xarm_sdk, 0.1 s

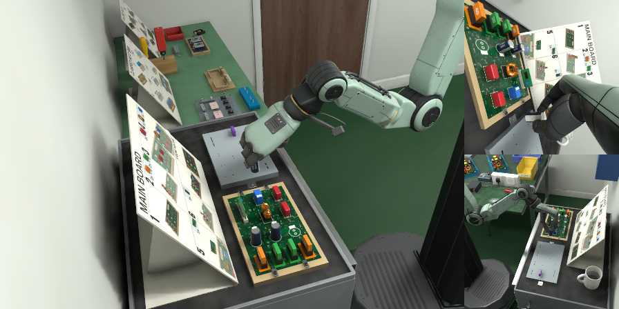R 608 155 86, 33 -43 -84, 79 61 0, 6, tips 19 38 148, 22 73 150, 8 54 76, -14 51 67. Camera 639 934 710, 2 -79 -61, -100 3 -8
arm.set_servo_cartesian([608.1, 155.0, 85.6, -179.9, 32.4, 127.6])
arm.set_gripper_position(43)
arm.move_thumb(19.4, 38.5, 148.0)
arm.move_index(22.1, 73.0, 149.8)
arm.move_middle(8.1, 53.8, 75.5)
arm.move_ring(-13.5, 51.0, 67.3)

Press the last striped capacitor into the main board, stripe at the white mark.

arm.set_servo_cartesian([601.9, 169.7, 85.6, -180.1, 32.2, 136.2])
arm.set_gripper_position(0)
arm.move_thumb(21.5, 59.4, 141.2)
arm.move_index(25.1, 51.9, 141.7)
arm.move_middle(8.1, 53.8, 75.4)
arm.move_ring(-13.5, 51.0, 67.2)
